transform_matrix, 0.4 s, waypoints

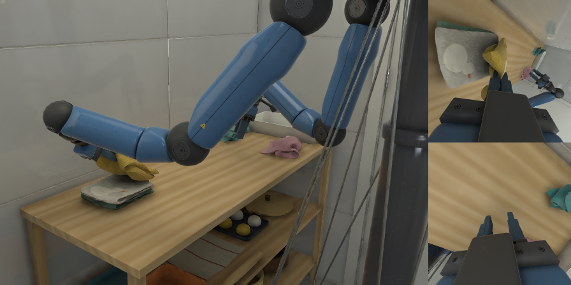R 499 -278 102, 29 5 -95, 62 -77 16, 35. L 599 233 134, 7 -75 -66, 7 -65 75, 7. Base. Camera -242 949 526, 54 -78 -31, -82 -58 2
right matrix: 0.724 0.624 0.294 0.499 0.641 -0.766 0.046 -0.278 0.254 0.155 -0.955 0.102; gripper: 0.035
left matrix: 0.995 0.073 0.075 0.599 0.104 -0.654 -0.750 0.233 -0.006 0.753 -0.658 0.134; gripper: 0.007
base: 0.000 0.000 0.000

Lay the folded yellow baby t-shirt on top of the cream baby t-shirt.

left matrix: 0.995 0.068 0.079 0.595 0.104 -0.640 -0.762 0.257 -0.001 0.766 -0.643 0.110; gripper: 0.006
